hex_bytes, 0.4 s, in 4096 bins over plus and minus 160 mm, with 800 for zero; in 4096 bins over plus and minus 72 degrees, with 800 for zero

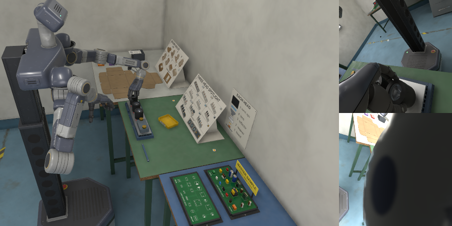R -279 738 1016, 0 100 0, 42 -1 91, 96, tips 15 -12 123, 21 106 124, 4 106 125, -13 107 122, -28 104 102. L -187 1015 1616, 0 100 0, 45 0 90, 49, tips 15 -15 124, 23 -78 125, 6 -79 125, -10 -41 63, -21 -39 57. Base. Camera 1106, 4 57 82, 100 -7 0

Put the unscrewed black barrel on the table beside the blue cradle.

7FF80180080080080000080080080080080080080080080080080080080080080080B7FC7F5803804490A5C7EC8AE8418047AF8178047A68178028007CC7FB7FD7E4800800800
